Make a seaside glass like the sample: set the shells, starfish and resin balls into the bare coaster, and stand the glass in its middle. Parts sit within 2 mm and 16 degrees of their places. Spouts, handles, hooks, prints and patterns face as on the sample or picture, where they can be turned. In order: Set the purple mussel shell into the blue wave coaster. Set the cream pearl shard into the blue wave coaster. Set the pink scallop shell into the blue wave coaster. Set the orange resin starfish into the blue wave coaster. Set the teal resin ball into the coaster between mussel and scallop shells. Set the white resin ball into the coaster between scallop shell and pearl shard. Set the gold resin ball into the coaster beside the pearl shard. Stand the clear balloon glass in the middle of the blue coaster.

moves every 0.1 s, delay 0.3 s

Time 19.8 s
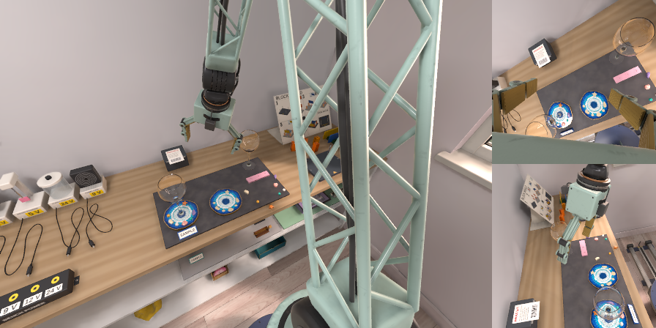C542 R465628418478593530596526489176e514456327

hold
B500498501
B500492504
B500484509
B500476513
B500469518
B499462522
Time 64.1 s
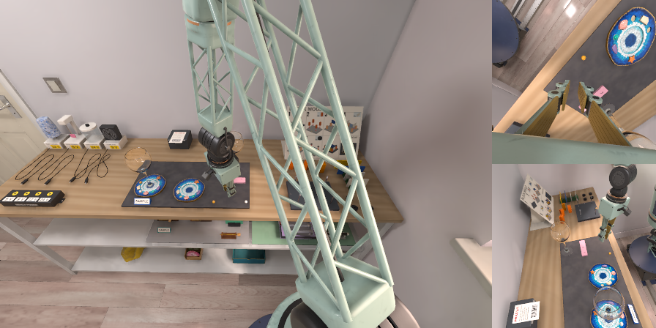C542 R485675398507597525442483580025e493478354

R523512497502494487500
R516511498500496489500
R509511498500498493500
R503509499
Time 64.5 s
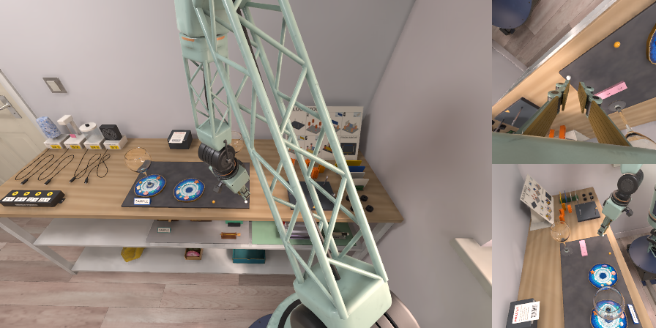C542 R500679397524592532429494570025e487483358

hold
hold
hold
R500503500
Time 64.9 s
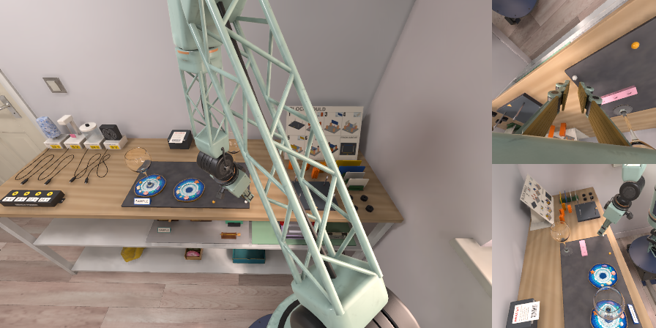C542 R503682396529590533427499568025e482488362

R501506500499500499500
R501508501
R500509500
R500507500
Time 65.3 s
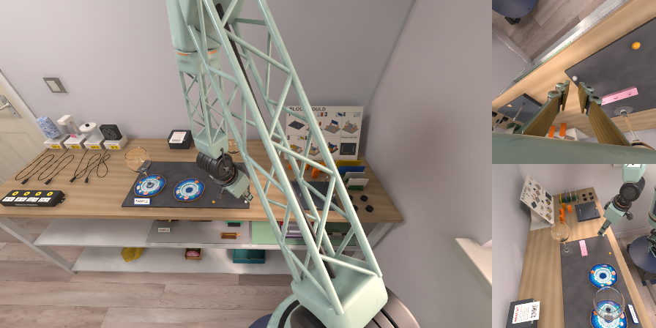C542 R503683396530590533427500568025e481489362

R500504500
R500501500
hold
hold
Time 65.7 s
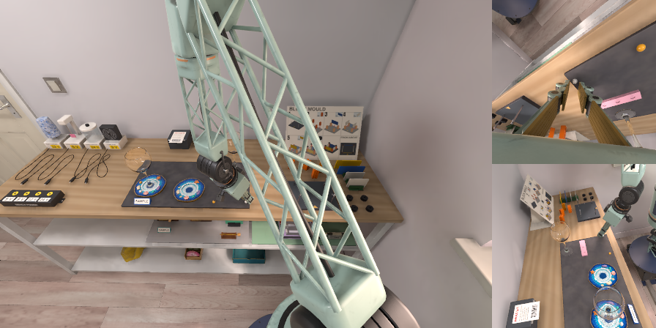C542 R503686396531589532427501568025e480492365

R500500500500501500486
hold
R500500500500500500500
R500500500
hold
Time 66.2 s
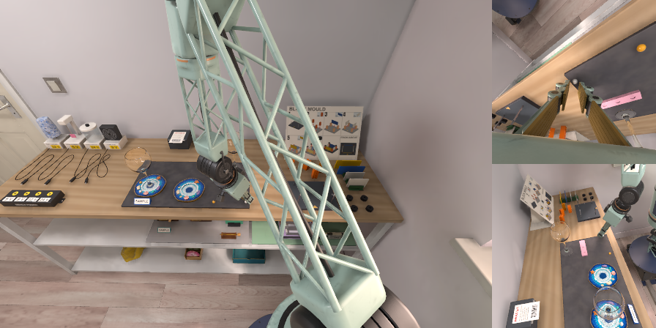C542 R503687397531589532427501568025e479493365

hold
R500495500
R498489500500499500500
R490485501500496500500
R479485502500491500500
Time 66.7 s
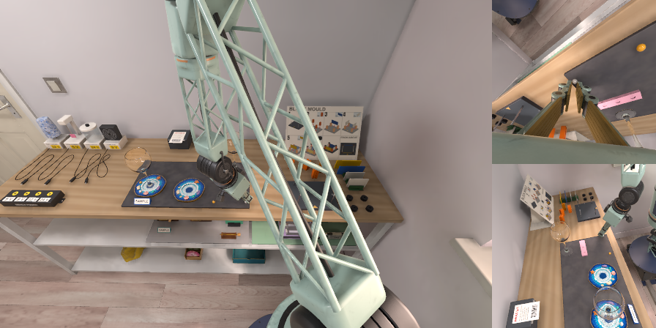C542 R503687397531589532427501568012e479493365

R467487503500486500500
R458488504501483500500
R451491505501480500500
R448493505501478501500
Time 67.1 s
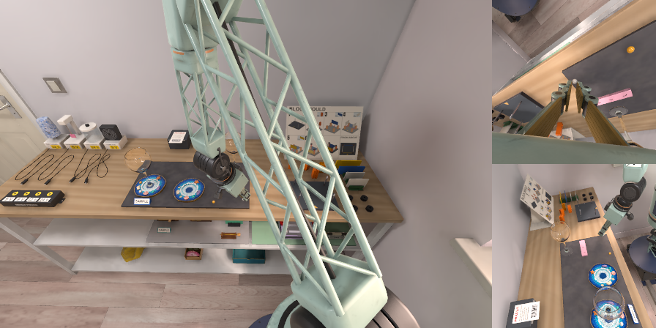C542 R499681397529590534423501564012e480488360

R447494505500477501500
R447496506500477501500
R446497506500477501500
R446499505501477502500
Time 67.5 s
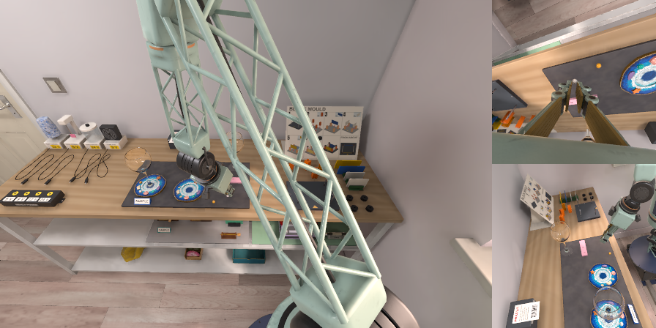C542 R479677399519589542408501540012e473485351

R446500506501477502500
R447501505500477502500
R450502505500478502500
R455503504500480502500
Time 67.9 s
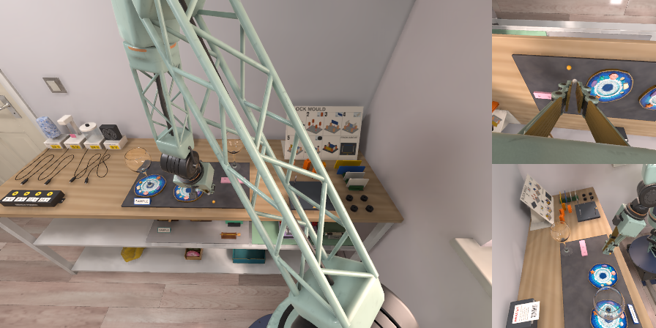C542 R460676401507589545401502512012e467485346

R461505504500483502500
R467507504500485502500
R475509503500489503500
R483511502500492502500
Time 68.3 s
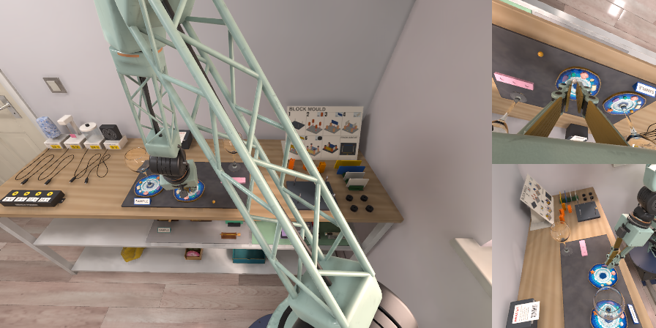C542 R436677403492589545402502478012e462487345

R491511501
R497509501
R500505500
R501501500500499501500
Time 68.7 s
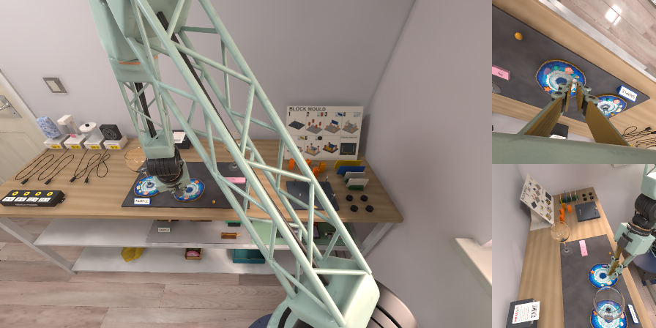C542 R425681404484589543407501462012e459491347

hold
hold
R500501500
R500502501
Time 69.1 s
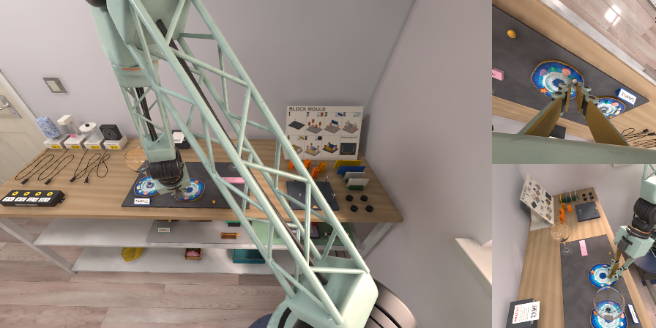C542 R424683404482588543408500461012e458493349

R500503501
R500503500
R500503499
R500502500
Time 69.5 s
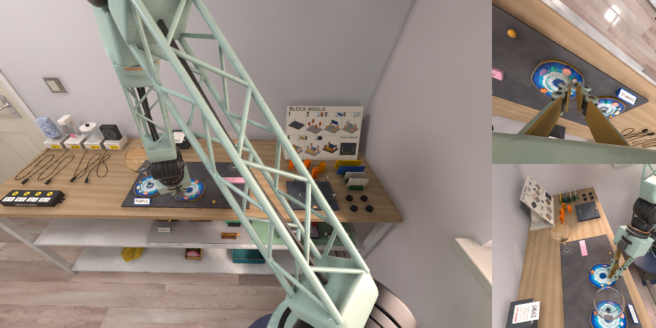C542 R424684404482588543408500461012e458494349

R500502500
hold
hold
hold
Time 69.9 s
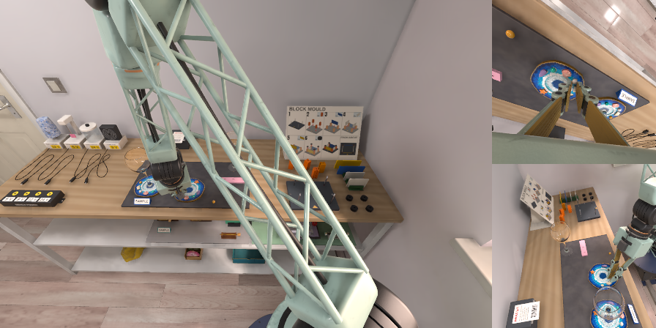C542 R424685404482588543408500461012e457495350

R500499500500500500506
R500498500
hold
R500499500
R501495500
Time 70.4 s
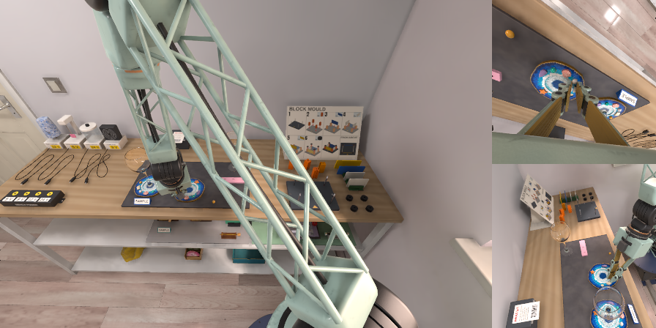C542 R424685404482588543408500461012e457495350

R504489499500501500506
R514486497500505500500
R525486496499509500500
R538489493499513500500
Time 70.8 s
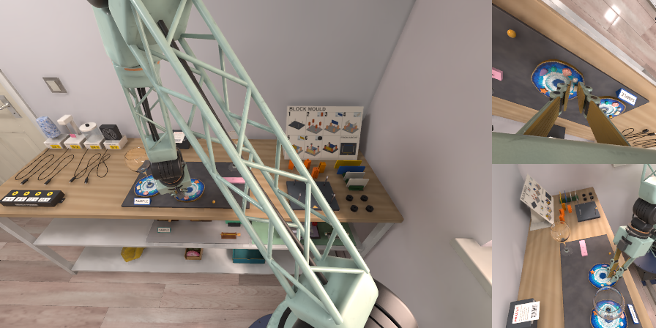C542 R425683404482588543408500461022e458494349

R548492492499516500500
R551496491499517499500
R550500491499517499500
R545504492499516498500
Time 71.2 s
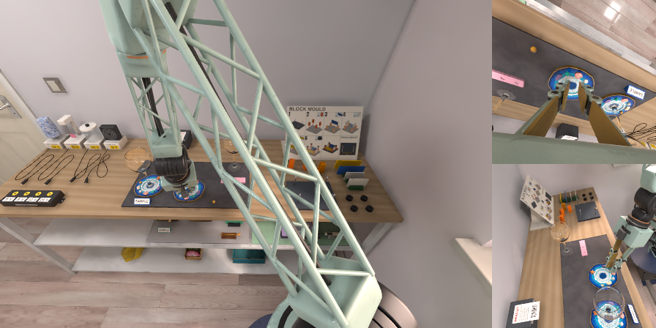C542 R437678402487589544403499474025e463488347

R539506493499514498500
R530508495499511498500
R523510496500508498500
R514511498500505498500
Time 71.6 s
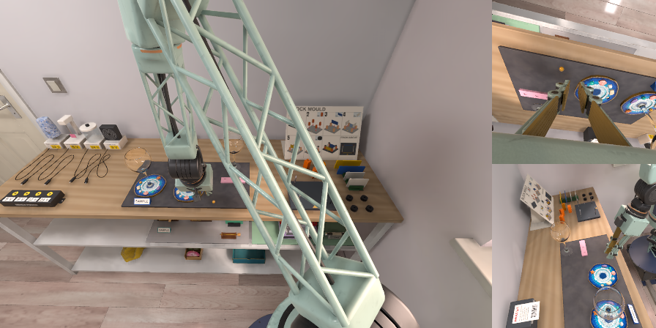C542 R456678398497589545400498497025e469485348

R506510499
hold
hold
hold
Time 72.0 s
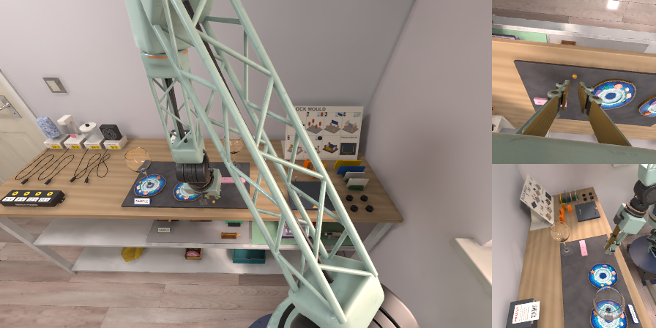C542 R465681397502590545400499506025e469488352

hold
R500504500
R500506500
R499509501
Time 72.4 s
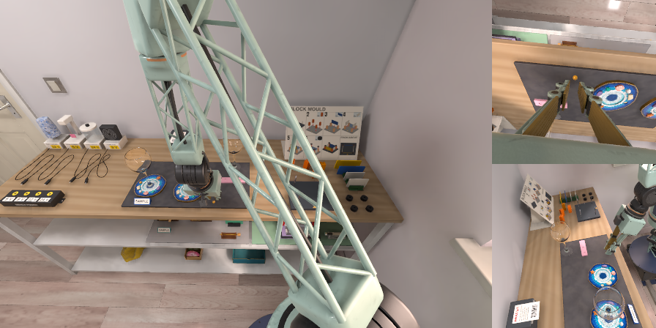C542 R465682397503590544400500507025e468489352

R500509500
R500507500
R500504500
hold
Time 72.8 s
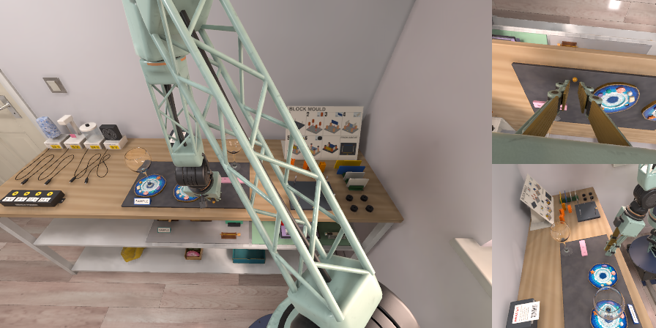C542 R465685397503590544400500507025e467491354

hold
hold
R500500500500500500486
hold
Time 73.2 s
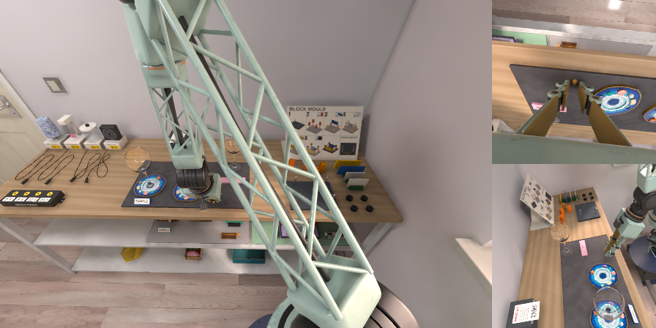C542 R465687397503590544400500507025e465493355

hold
hold
hold
hold
hold
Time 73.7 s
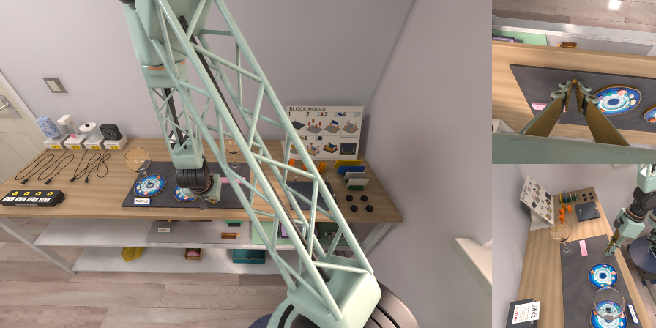C542 R465687397503590544400500507012e465493355

hold
R500494501
R497488502
R489483505500497500500
R478483510500494500500
R466486516500490500500
R457488521501488500500
R452493524502487500500
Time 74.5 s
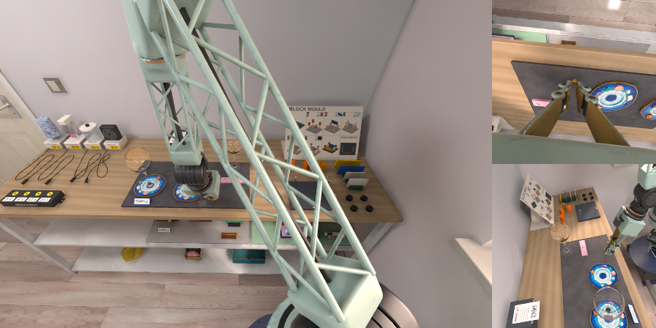C542 R463682398502589545400500505012e467489352

R450495524502486501500
R451498523502486502500
R455501523502487502500
R460503520502488502500
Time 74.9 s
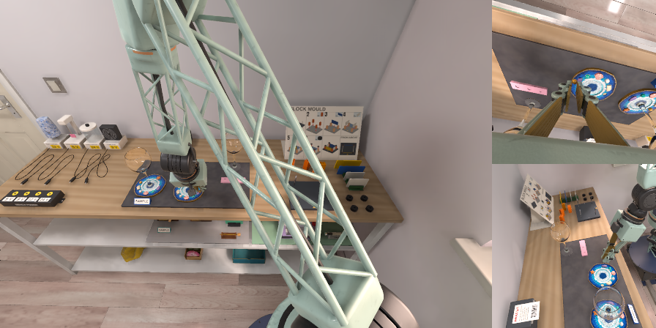C542 R449678405497589545400501492012e467487348

R466506517501490502500
R475509513501492502500
R482511509501494502500
R491511504
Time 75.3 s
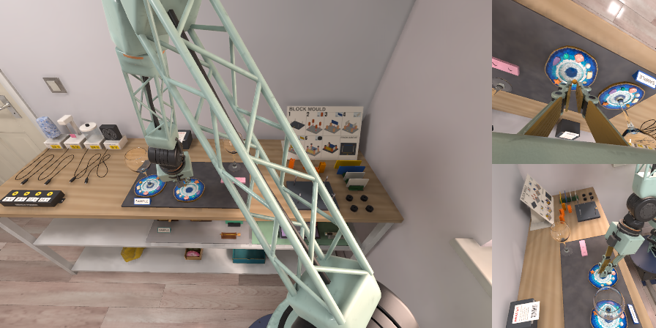C542 R427678415488588545404501472012e463491350

R497509502501499501500
R500505501
hold
hold
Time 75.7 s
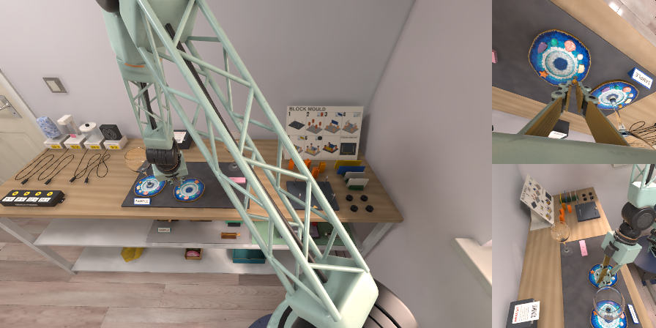C542 R419682419483588544407500464012e459496353

R500501500
R500502500
R500503500
R500503500
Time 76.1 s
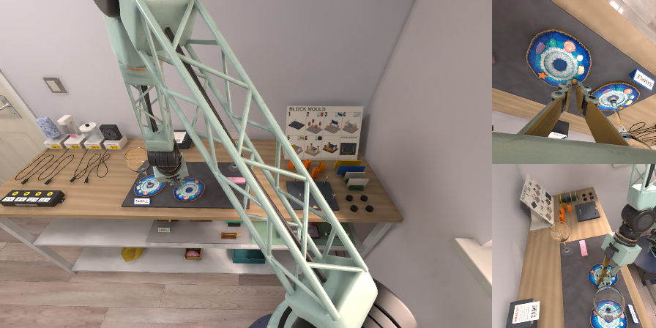C542 R419683419483588545407500464012e459497354

R500503500
hold
R500501500
hold
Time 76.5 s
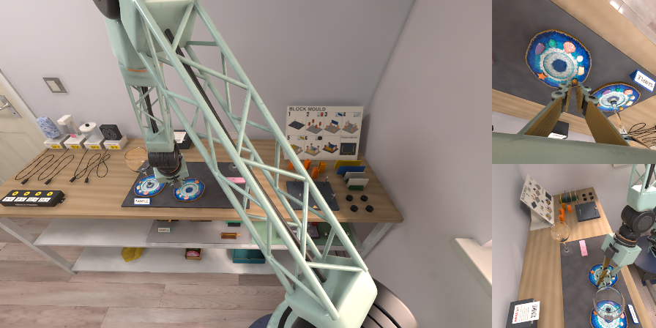C542 R419684419483588545407500464012e458498355

hold
R500500500500500500506
hold
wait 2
R500497499
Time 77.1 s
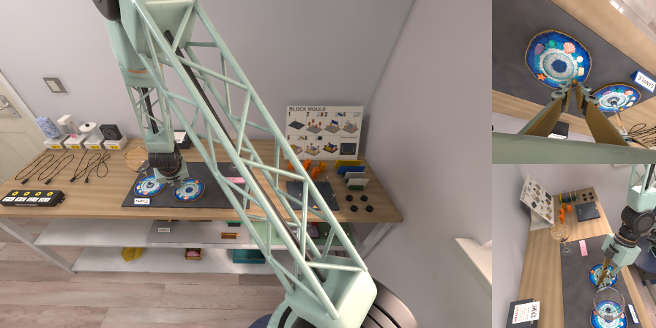C542 R419685419483588545407500464012e458498355

R501492498
R504484496500500500540
R508476493500501500540
R515468491500502500540
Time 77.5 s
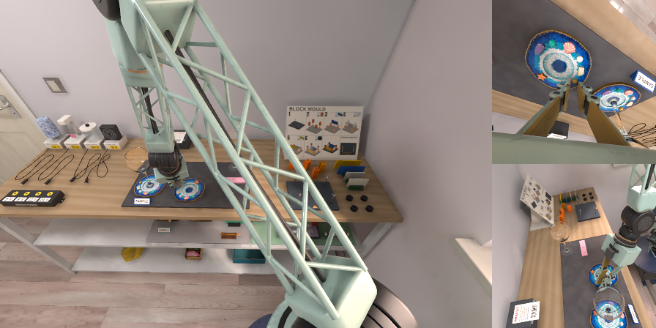C542 R419685419483588545407500464019e458498354

R522463491500503500540
R530461494499504500540
R537462498499505500540
R542466502499506499540
